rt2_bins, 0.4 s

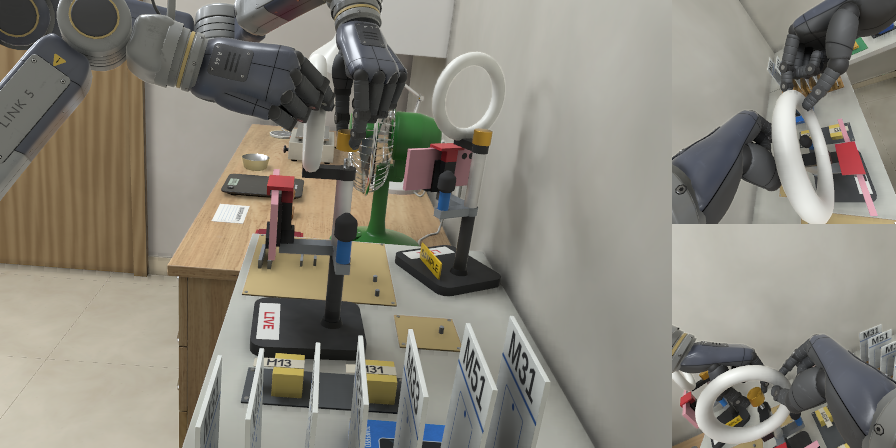R 582 28 331, 46 73 -50, 89 -41 22, 8, tips 16 30 124, 15 61 125, 7 45 63, -10 43 56, -22 42 51. L 613 101 283, -6 -4 -100, -56 83 0, 12, tips 15 -28 124, 15 -66 125, 6 -45 62, -10 -43 56, -22 -42 50. Camera 734 -658 453, -15 92 -35, 98 20 9

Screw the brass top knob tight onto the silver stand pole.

0 128 128 128 128 128 128 255 128 128 128 128 128 128 128 128 128 128 128 128 128 128 128 129 128 121 128 128 128 255 128 128 128 128 128 128 128 128 128 128 128 128 128 128 128
